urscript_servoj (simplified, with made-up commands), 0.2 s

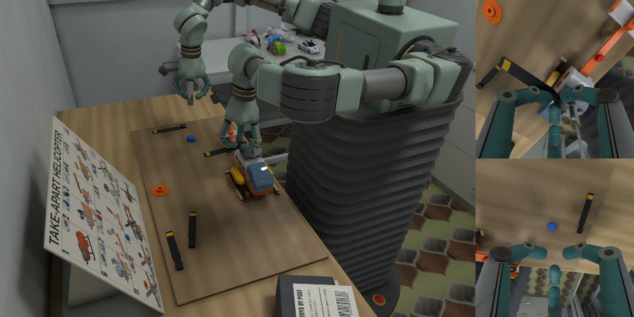R joints 110 50 -115 109 -112 93 -42, 478 -282 158, 4 -4 -100, -34 -94 3, 27, tips 0 -21 133, 19 11 133, -19 11 133. L joints 97 12 -100 110 -120 96 -46, 421 -18 133, 8 -1 -100, -43 -90 -3, 15, tips 0 18 132, 11 -6 130, -13 -8 133. Torso joints 355. Base. Camera 734 745 686, -31 -75 -58, -93 37 2
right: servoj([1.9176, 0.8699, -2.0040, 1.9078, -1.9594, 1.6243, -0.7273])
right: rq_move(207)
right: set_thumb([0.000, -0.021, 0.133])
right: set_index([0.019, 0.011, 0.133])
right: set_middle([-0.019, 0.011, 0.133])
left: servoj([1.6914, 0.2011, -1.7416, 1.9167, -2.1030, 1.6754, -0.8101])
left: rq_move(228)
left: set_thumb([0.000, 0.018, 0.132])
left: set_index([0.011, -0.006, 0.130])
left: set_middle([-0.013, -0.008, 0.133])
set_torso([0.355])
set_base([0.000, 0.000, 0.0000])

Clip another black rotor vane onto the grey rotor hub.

right: servoj([1.9607, 0.9287, -2.0801, 1.8439, -1.9268, 1.5634, -1.2014])
right: set_thumb([0.000, -0.022, 0.133])
right: set_index([0.018, 0.011, 0.132])
right: set_middle([-0.018, 0.011, 0.132])
left: servoj([1.6877, 0.2007, -1.7436, 1.9173, -2.1074, 1.6712, -0.8077])
left: rq_move(255)
left: set_thumb([0.000, 0.015, 0.131])
left: set_index([0.011, -0.007, 0.130])
left: set_middle([-0.010, -0.004, 0.131])
set_base([0.000, 0.000, 0.0003])
